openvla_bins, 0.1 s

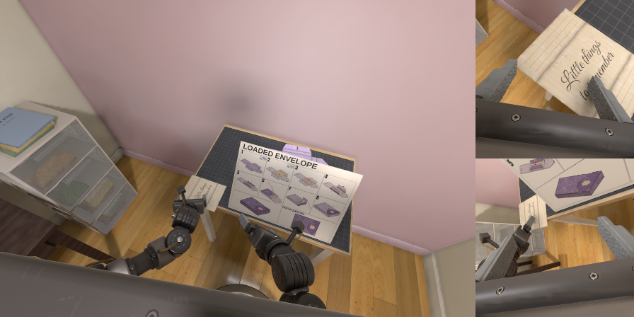R 61 213 662, -29 -18 94, 79 51 34, 110. L -198 170 894, -13 -16 98, 99 -5 13, 97. Base. Camera 833, 0 -61 -80

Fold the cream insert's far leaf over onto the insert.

128 128 128 128 128 128 255 128 130 129 134 131 123 225 128 128 128
